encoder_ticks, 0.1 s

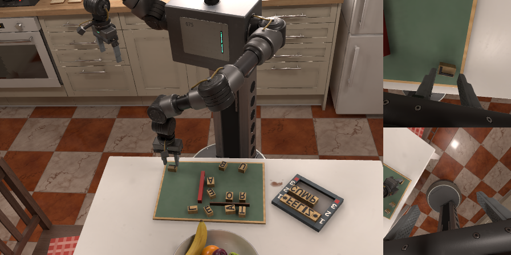R joints 156 42 -125 129 -72 44 -170, 371 -300 1192, 0 0 -100, -34 -94 0, 110. L joints 87 -4 -114 81 -66 1 10, 494 -4 806, 0 0 -100, 25 -97 0, 41. Torso joints 734. Camera 1389 721 1999, -62 -42 -66, -48 87 -10
3826,2526,627,3520,1229,2553,109,110,3038,2001,747,2967,1301,2057,2166,41,734

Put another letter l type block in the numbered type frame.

3826,2526,627,3520,1229,2553,109,110,3034,2003,745,2965,1305,2054,2164,41,734
